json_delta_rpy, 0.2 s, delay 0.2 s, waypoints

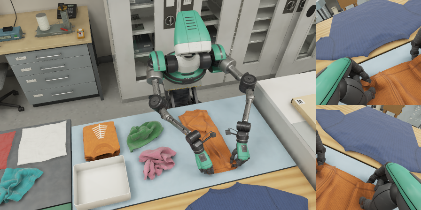R 773 -41 816, -2 33 -95, 100 6 0, 15, tips 16 26 124, 15 69 125, 7 44 74, -10 40 66, -22 39 60. L 767 94 815, 2 -32 -95, -100 -7 0, 0, tips 17 -37 122, 17 -56 123, 6 -43 68, -10 -40 61, -21 -40 55. Base. Camera 1453 -457 2077, -69 13 -71, 19 98 -1

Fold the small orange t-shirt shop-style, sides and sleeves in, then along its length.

{"right": {"position": {"x": 0.4, "y": -0.3, "z": -4.1}, "rotation": {"roll": -0.1, "pitch": 0.1, "yaw": 0.0}, "grip": 0.13, "thumb": {"thumb_x": -1.3, "thumb_y": 3.2, "thumb_z": -0.7}, "index": {"index_x": 0.1, "index_y": -4.3, "index_z": -1.0}, "middle": {"middle_x": -0.1, "middle_y": 0.2, "middle_z": 0.2}, "ring": {"ring_x": 0.0, "ring_y": 0.0, "ring_z": 0.1}, "little": {"little_x": 1.0, "little_y": 0.4, "little_z": -0.5}}, "left": {"position": {"x": 0.9, "y": -0.2, "z": -2.8}, "rotation": {"roll": 0.8, "pitch": 0.0, "yaw": 0.0}, "grip": 0.03, "thumb": {"thumb_x": -1.2, "thumb_y": 3.0, "thumb_z": 1.7}, "index": {"index_x": -0.6, "index_y": -3.2, "index_z": 2.0}, "middle": {"middle_x": 0.0, "middle_y": -1.0, "middle_z": -2.3}, "ring": {"ring_x": -0.9, "ring_y": -1.3, "ring_z": -1.8}, "little": {"little_x": 0.5, "little_y": -0.9, "little_z": -1.9}}, "base": {"forward": -0.4, "left": 0.0, "turn_left": 0.0}}
